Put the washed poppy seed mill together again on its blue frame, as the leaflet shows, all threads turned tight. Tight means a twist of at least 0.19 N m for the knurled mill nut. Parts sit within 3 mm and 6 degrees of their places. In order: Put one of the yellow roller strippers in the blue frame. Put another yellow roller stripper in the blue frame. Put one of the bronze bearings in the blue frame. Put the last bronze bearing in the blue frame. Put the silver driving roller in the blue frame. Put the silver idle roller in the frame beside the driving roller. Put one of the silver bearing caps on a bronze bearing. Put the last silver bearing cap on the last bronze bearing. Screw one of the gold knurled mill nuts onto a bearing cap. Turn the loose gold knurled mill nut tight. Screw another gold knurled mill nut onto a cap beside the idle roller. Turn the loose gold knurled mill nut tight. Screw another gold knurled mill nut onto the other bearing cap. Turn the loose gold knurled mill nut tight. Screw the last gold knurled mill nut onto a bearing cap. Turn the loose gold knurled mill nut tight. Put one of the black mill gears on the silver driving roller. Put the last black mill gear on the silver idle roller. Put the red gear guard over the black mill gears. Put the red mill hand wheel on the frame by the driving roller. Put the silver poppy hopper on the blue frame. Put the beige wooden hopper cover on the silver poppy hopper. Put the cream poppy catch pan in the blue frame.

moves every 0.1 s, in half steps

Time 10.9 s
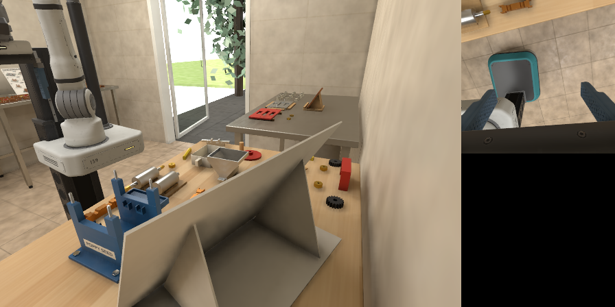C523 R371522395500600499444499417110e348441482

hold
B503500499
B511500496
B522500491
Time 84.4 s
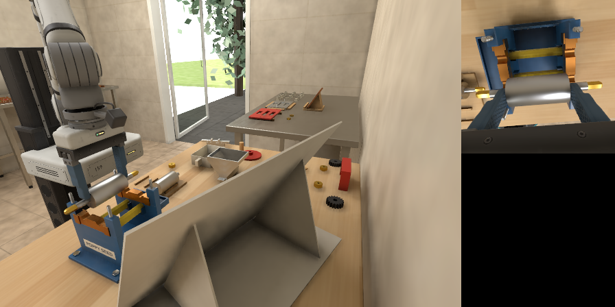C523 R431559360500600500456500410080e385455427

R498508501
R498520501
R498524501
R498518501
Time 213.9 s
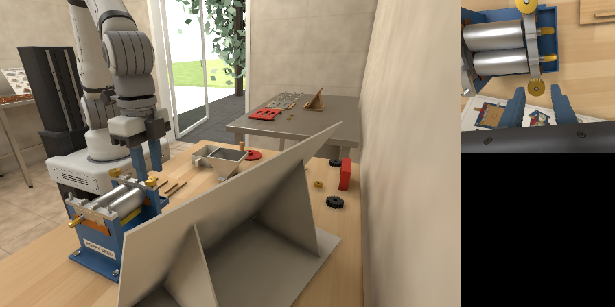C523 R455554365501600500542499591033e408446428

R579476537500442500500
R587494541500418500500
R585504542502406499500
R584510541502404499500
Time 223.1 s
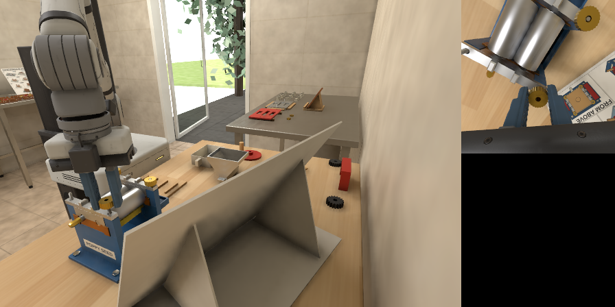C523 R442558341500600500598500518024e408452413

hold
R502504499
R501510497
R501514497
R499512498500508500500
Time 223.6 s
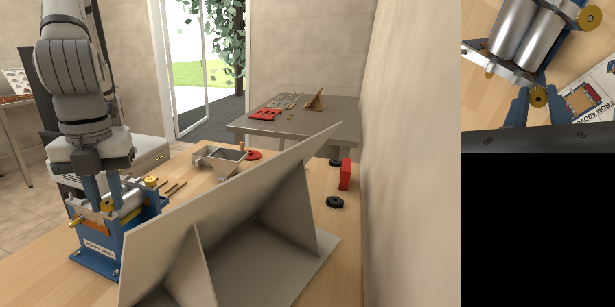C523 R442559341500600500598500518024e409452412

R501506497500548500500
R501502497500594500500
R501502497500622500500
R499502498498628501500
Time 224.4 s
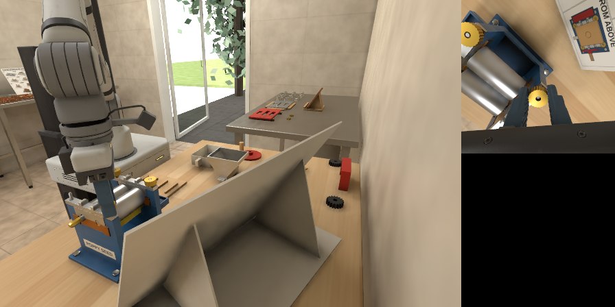C523 R442560341501600499531499405024e409452412

R497502499501628502500
R496502501501628502500
R497502502500628500500
R497502502500628500500
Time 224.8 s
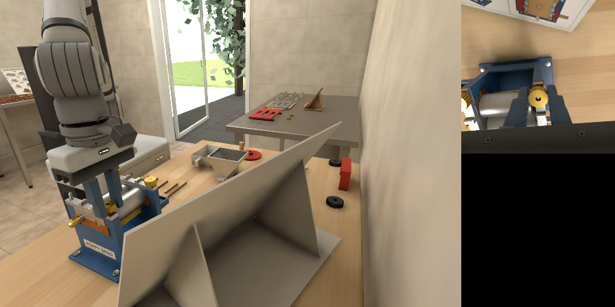C523 R442560341500600499446499416024e409452412

R497502502503630501500
R498502504503630501500
R498502504503628501500
R498500504500628500500
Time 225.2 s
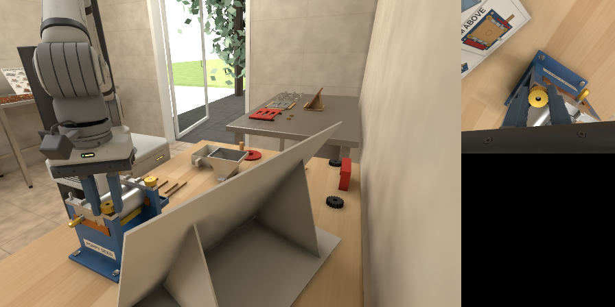C523 R442560340500600499401500489023e409452412

R499500506500628500500
R501500504500628500500
R501500504502628499500
R501500504502628499500
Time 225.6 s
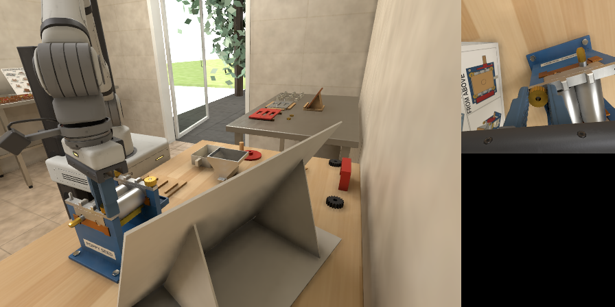C523 R441560340500600499429501570023e409452412

R502500503502630499500
R502500503500630500500
R502500503500628500500
R503500501500628500500
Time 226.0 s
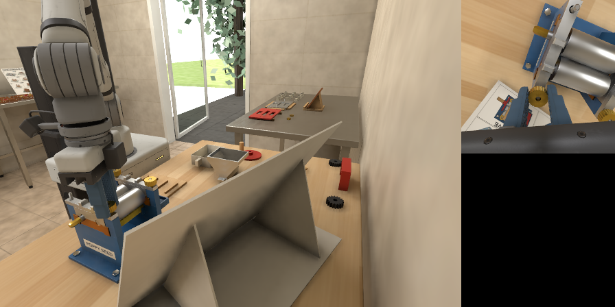C523 R441560341500600499510501599023e409452412

R503500501500628500500
R503500501500620500500
R502500499500580500500
R502500499
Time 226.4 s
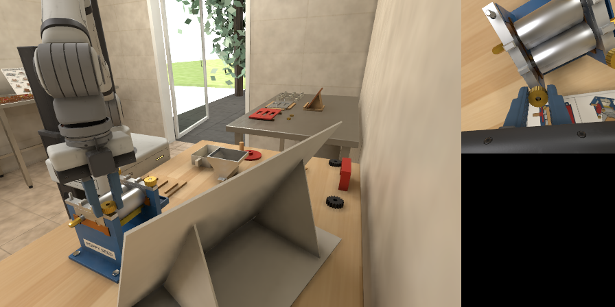C523 R441560341500600500577500564023e409452412

hold
hold
R502500499500500500510
R502500499500500500509
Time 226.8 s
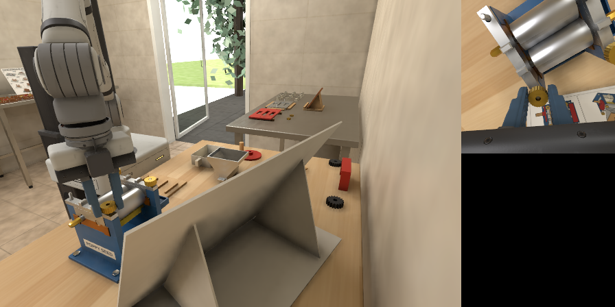C523 R442560341500600500578500562030e409452412

hold
hold
R500500500500474500500
R500500500500426500500
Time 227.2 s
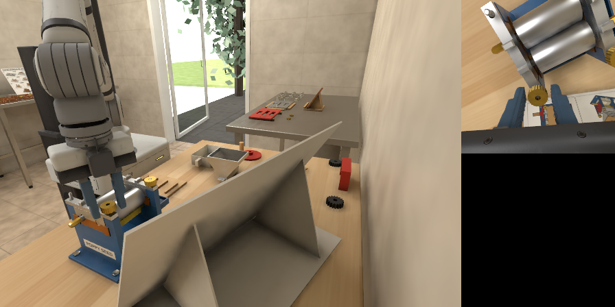C523 R442560341500600500570500571032e409452412

R500500500500388500500
R498500501500374500500
R500500500502372499500
R500500500502372499500
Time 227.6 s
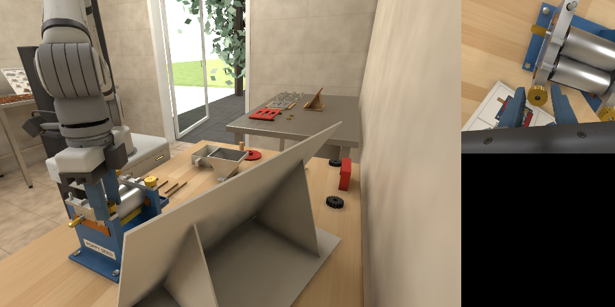C523 R442560341500600500491500600032e409452412

R500500500500372500500
R498500501499372498500
R500500500500372500500
R500500500500372500500
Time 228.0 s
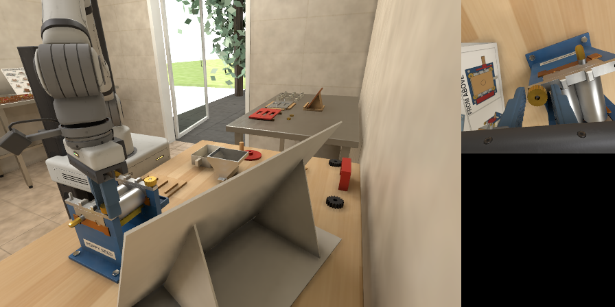C523 R442560341500600499417500555032e409452412

R500500500500370500500
R500498500502372499500
R500498500500372500500
R500500500500372500500
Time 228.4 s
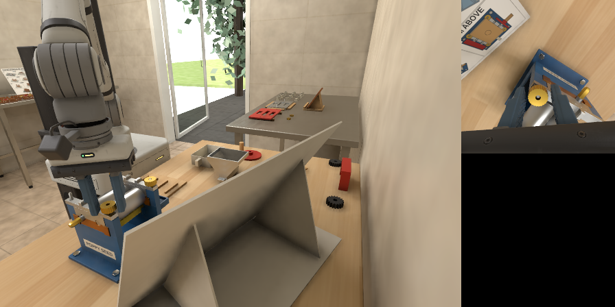C523 R442560341500600499405500469032e409452412

R500500500500372500500
R500500500500372500500
R500500500500372500500
R500500500500372500500
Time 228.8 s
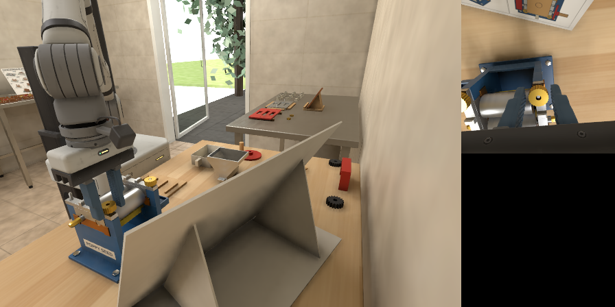C523 R442560341500600500465500406032e409452412

R500500500500372500500
R500500500500372500500
R498500501500372500500
R500500500500372500500
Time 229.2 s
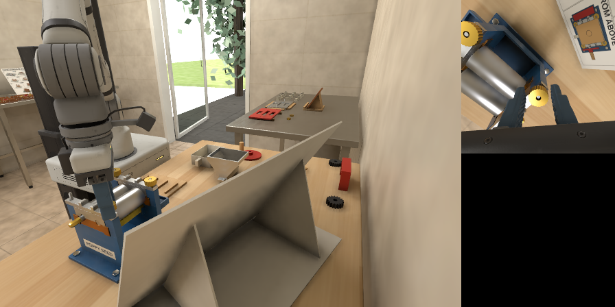C523 R442560341500600500551500414032e409452412

R500500500500370500500
R500500500500370500500
R500498500500372500500
R500498500500372500500
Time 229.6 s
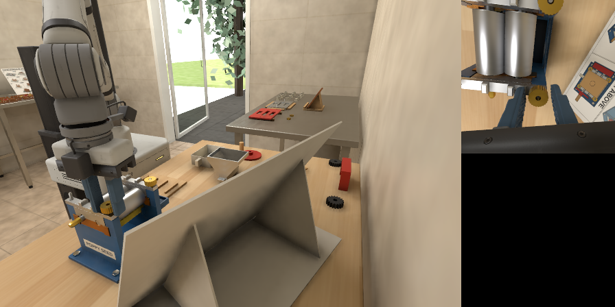C523 R442560341500600500599500487032e409452412

R500500500502398499468
R498500501502446499500
hold
hold
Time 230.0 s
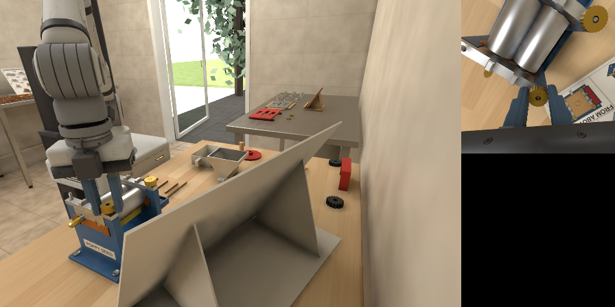C523 R442560341500600500598500522024e409452412

R500500500
hold
R500500500500528500500
R500500500500574500500
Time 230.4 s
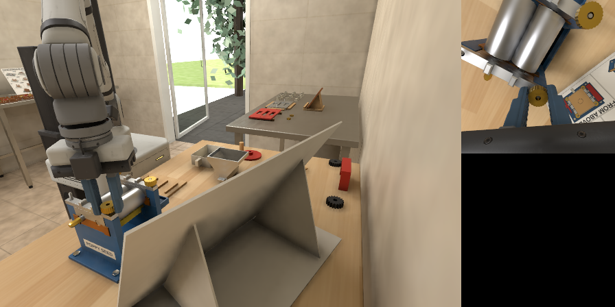C523 R442560341500600500600500509023e409452412

R500500500498612501500
R500500500498626501500
R500500500500628500500
R500500500500628500500
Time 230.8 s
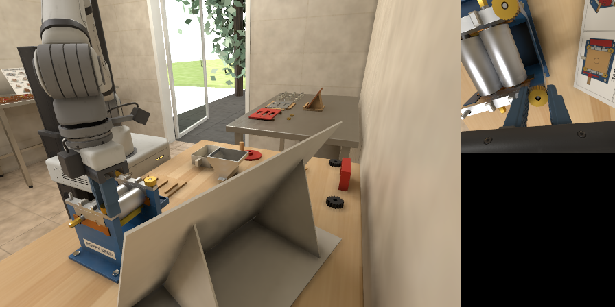C523 R442560341500600500571500430023e409452412

R500500500500628500500
R498500501500628500500
R498500501501628502500
R498500501501628502500
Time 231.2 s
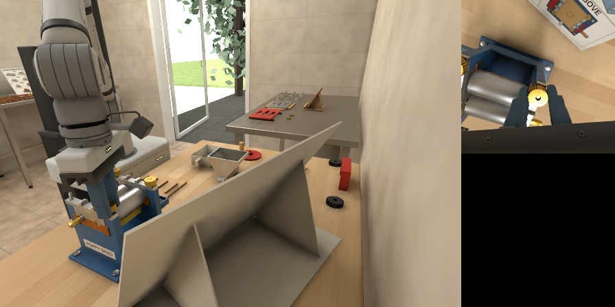C523 R442560341500600500490500401023e409452412

R498500501501628502500
R498500501500630500500
R498500501500630500500
R498500501501628502500
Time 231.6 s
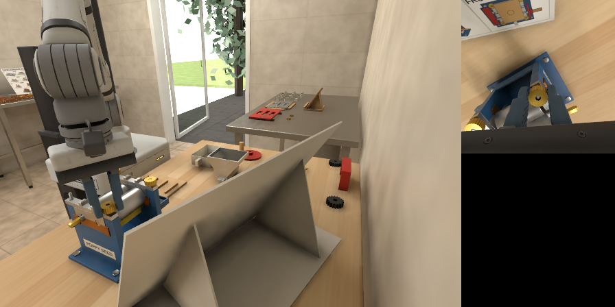C523 R442560341500600499416500446023e409452412

R498498501501628502500
R499498503500628500500
R499498503500628500500
R499498503500628500500
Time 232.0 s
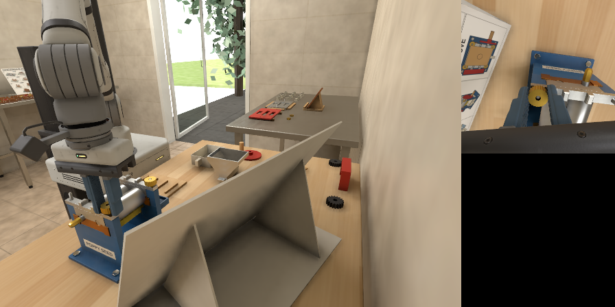C523 R442560341500600499405500532023e409452412

R499498503500628500500
R501498502500628500500
R501498502500628500500
R501498502500630500500
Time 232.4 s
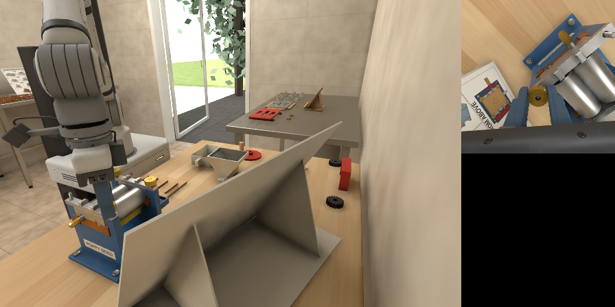C523 R442560341500600499466501594023e409452412

R501498502500630500500
R501498502500628500500
R501498502500628500500
R500498500500628500500
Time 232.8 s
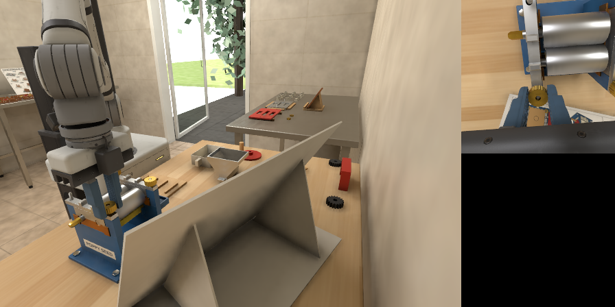C523 R442560341500600500552500585023e409452412

R500498500500602500500
R500498500500554500500
hold
hold
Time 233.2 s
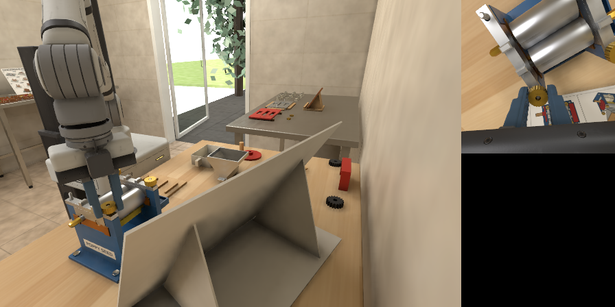C523 R442560341500600500578500562023e409452412

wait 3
R500496500
hold
hold
R500496500500500500510
R500496500500500500509
hold
hold
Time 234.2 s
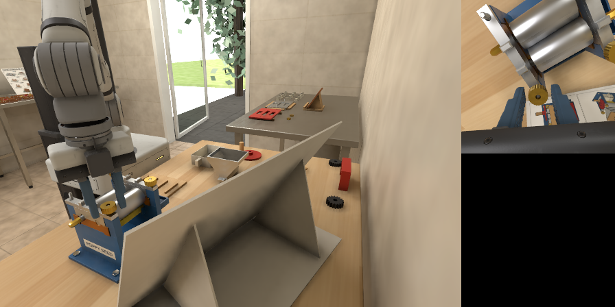C523 R442560341500600500578500562032e409452412

R500500500500474500500
R500500500500426500500
R500500500500388500500
R500500500500374500500
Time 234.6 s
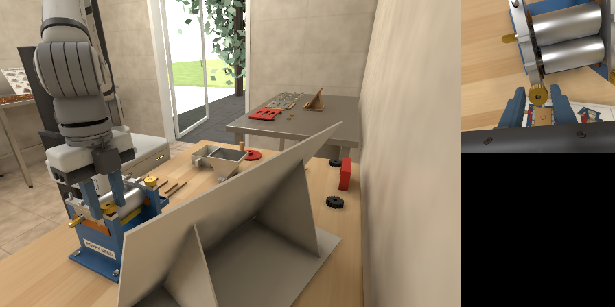C523 R442560341500600499545501589032e409452412

R500500500500372500500
R499500503500372500500
R500500500502372499500
R500500500502372499500
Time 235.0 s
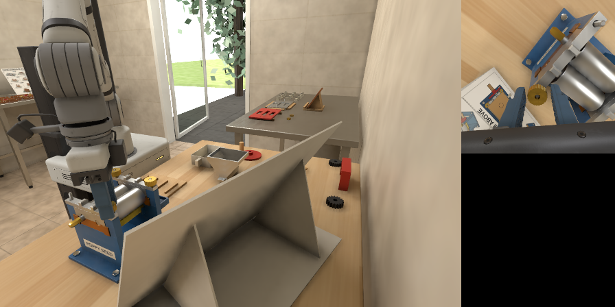C523 R442560341500600500459500591032e409452412

R500500500500372500500
R498500501500372500500
R500498500500370500500
R500500500500372500500
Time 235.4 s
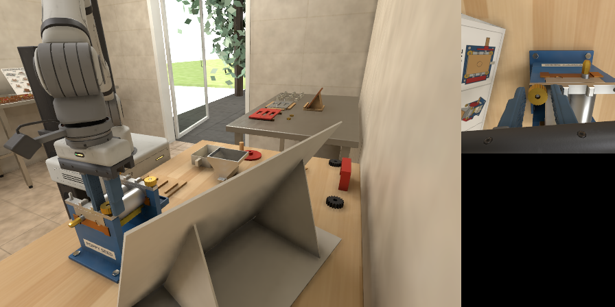C523 R442560341500600500403500524032e409452412

R500500500500372500500
R500500500500372500500
R500500500500372500500
R500500500500372500500
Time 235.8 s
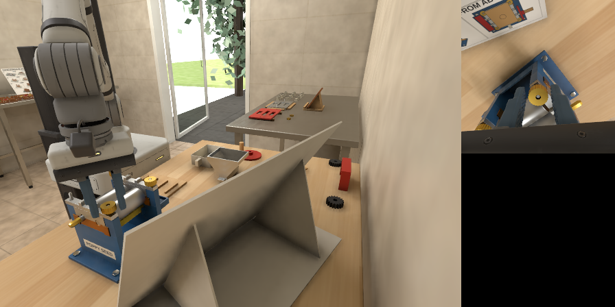C523 R442560341500600500420500439032e409452412

R500498500500372500500
R500498500500372500500
R500500500500372500500
R500500500500372500500
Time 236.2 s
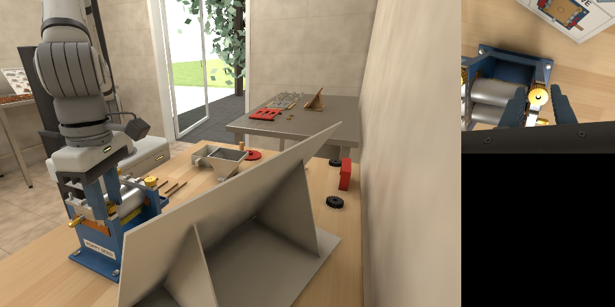C523 R442560341500600500498500400032e409452412

R500500500500372500500
R500500500500370500500
R498500501500370500500
R498500501500372500500
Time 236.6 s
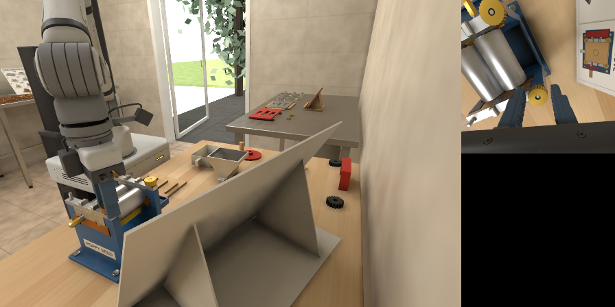C523 R442560341500600500577500436032e409452412

R500500500500372500500
R500500500502372499500
R500500500502398499468
R500498500500446500500
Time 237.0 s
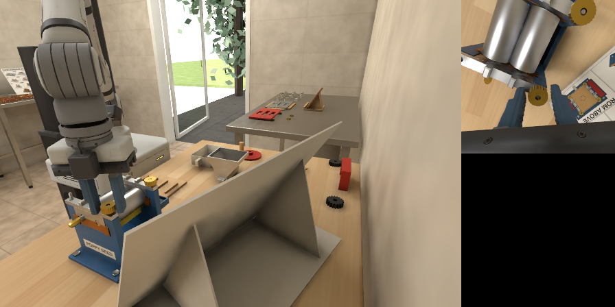C523 R442560341500600500599500515032e409452412

R500498500
hold
hold
hold
R500498500500528500500
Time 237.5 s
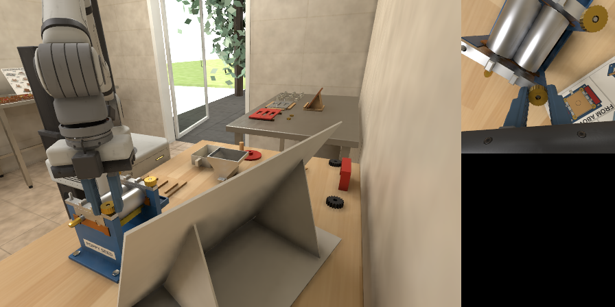C523 R442560341500600500598500522023e409452412

R500498500500574500500
R500498500500612500500
R500498500500626500500
R500498500500628500500
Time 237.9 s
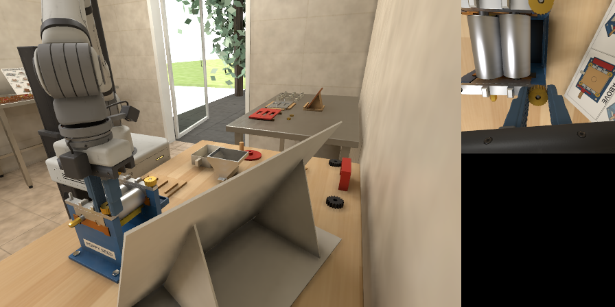C523 R442560341500600500590500457023e409452412

R500498500500628500500
R500498500500628500500
R500498500500628500500
R500498500500630500500
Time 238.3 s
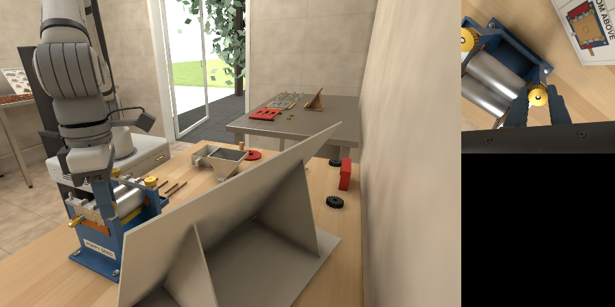C523 R442560341501600500523500403023e409452412

R500498500501630502500
R498498501501628502500
R498498501501628502500
R498498501500628500500
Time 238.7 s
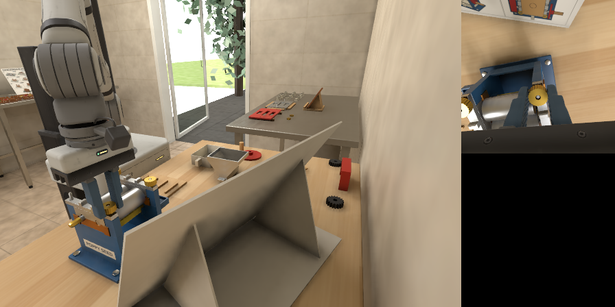C523 R442560341500600500438500421023e409452412

R498498501500628500500
R498498501500628500500
R499498503500628500500
R501498502500628500500
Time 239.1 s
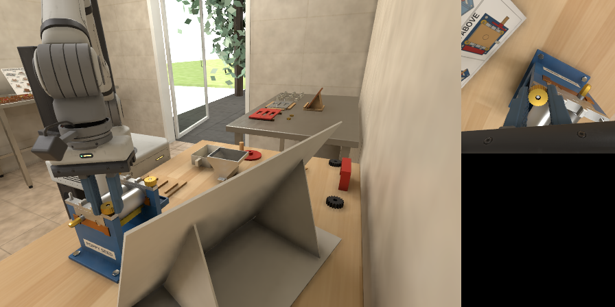C523 R442560341500600499400500499023e409452412

R501498502500628500500
R501498502501630502500
R501498502500630500500
R501498502500628500500
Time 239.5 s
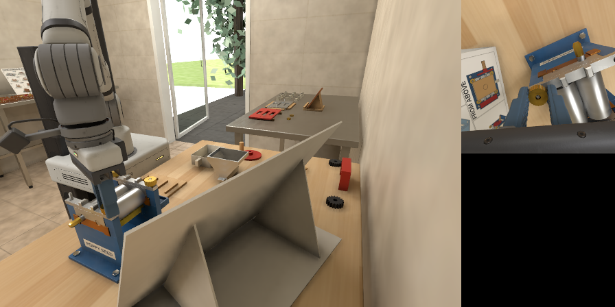C523 R442560341500600500437500578023e409452412

R501498502500628500500
R501498502500628500500
R501498502500628500500
R501498502500628500500
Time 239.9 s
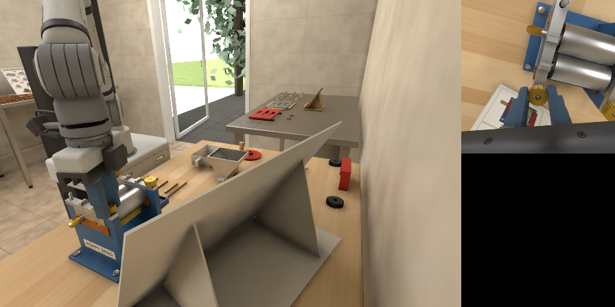C523 R442560341500600500521500598023e409452412

R500498500500628500500
R500498500500602500500
R500498500500554500500
hold
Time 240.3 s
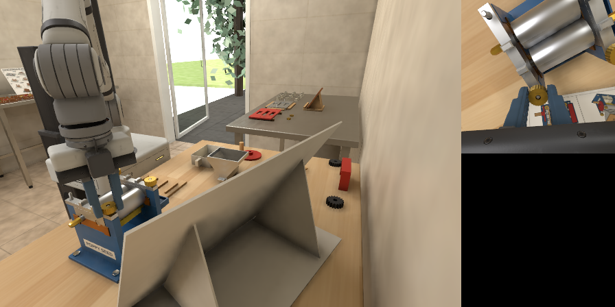C523 R442560341500600500578500563023e409452412

R500498500500502500500
hold
hold
R500498500500500500510
R500498500500500500509
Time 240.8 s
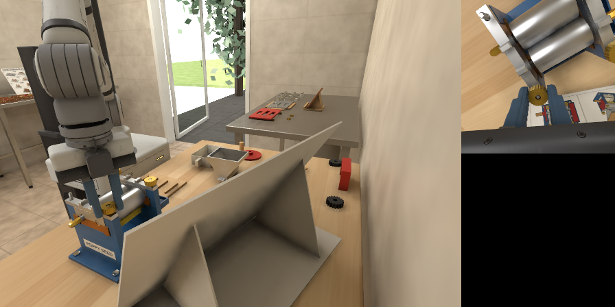C523 R442560341500600500579500562023e409452412

hold
hold
R500500500500492500500
R500500500500450500500
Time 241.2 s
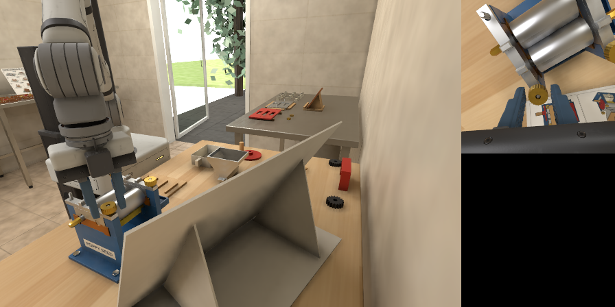C523 R442560341500600499578500563032e409452412

R500500500500404500500
R500500500500378500500
R500498500502372499500
R499498503502372499500
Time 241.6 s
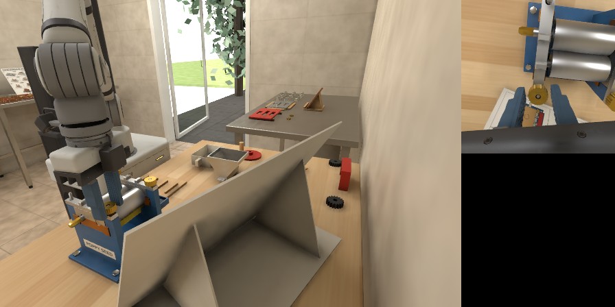C523 R442560341500600500513500599032e409452412

R498500501500372500500
R500500500500372500500
R500500500500372500500
R500500500500372500500
